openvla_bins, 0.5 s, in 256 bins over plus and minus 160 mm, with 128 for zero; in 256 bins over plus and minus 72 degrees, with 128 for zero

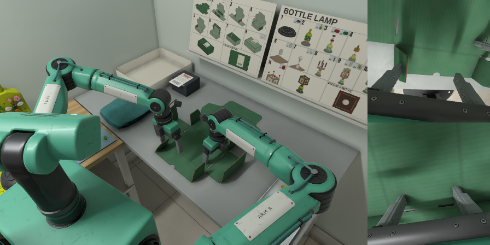R 122 131 1066, -4 67 75, 71 -50 49, 90. L -51 89 1041, 17 80 58, 68 33 -66, 100. Base. Camera 837, -5 -74 -67

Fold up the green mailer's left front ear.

128 128 128 128 128 128 209 134 157 149 130 127 130 231 128 128 128
